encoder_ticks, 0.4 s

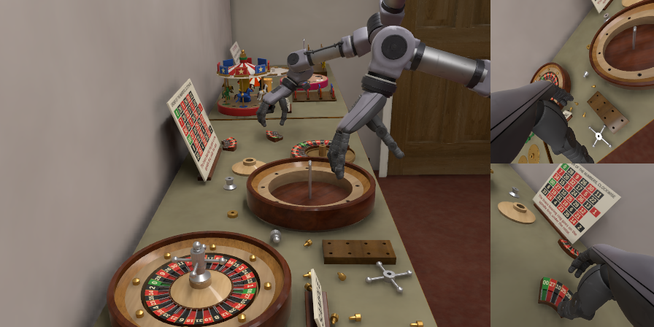R joints 4 32 66 68 -42 -54, 458 -475 62, 9 3 -100, 93 36 10, 55, tips 15 12 124, 24 82 125, 5 82 125, -11 40 66, -27 38 59. L joints -30 12 138 0 -90 0, 240 333 230, -32 21 -93, -94 4 33, 96, tips 15 12 123, 26 -105 124, 5 -106 125, -16 -106 122, -40 -102 103. Torso joints 658. Base. Camera 392 1213 592, 10 -92 -38, -100 -9 -5
2096,2410,2797,2819,1571,1436,55,15,12,124,24,82,125,5,82,125,-11,40,66,-27,38,59,1707,2184,3619,2047,1021,2047,96,15,12,123,26,-105,124,5,-106,125,-16,-106,122,-40,-102,103,658,0,0,2048

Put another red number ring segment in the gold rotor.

2117,2399,2753,2834,1577,1396,55,15,11,124,24,82,125,5,82,125,-11,40,66,-27,38,59,1706,2185,3619,2048,1022,2047,96,15,12,123,26,-105,124,5,-106,125,-16,-106,122,-40,-102,103,658,0,0,2048
